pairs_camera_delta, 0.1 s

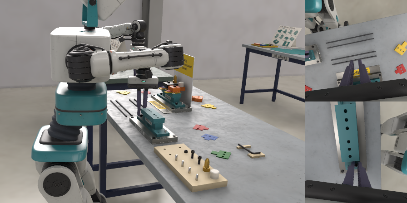R -50 51 1598, -5 96 28, -99 -1 -16, 12. L -81 -120 1818, -5 96 28, -32 -28 90, 17. Base. Camera 546, 5 -96 -28

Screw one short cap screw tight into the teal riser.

R: rotation rx=-0.3 ry=+6.0 rz=+1.7 grip=-12 | L: position x=+0 y=+0 z=+0 | base forward=+0 left=+0 turn_left=+0.0
